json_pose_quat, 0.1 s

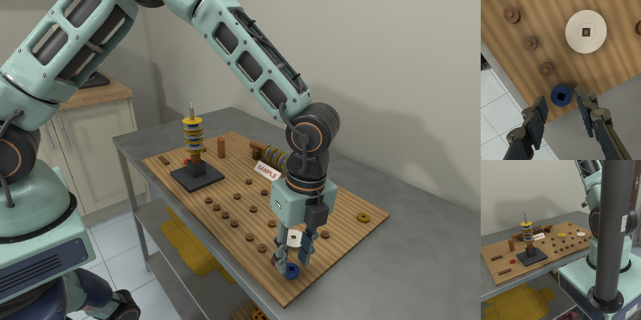R 408 -321 66, 0 0 -100, 97 -26 0, 41. Base. Camera 92 -548 510, 54 68 -50, 79 -62 1
{"arm": {"position": [0.408, -0.321, 0.066], "rotation": [0.002, -0.794, -0.608, 0.000], "gripper": 0.041}, "base": [0.000, 0.000, 0.000]}

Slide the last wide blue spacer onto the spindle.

{"arm": {"position": [0.408, -0.321, 0.052]}}
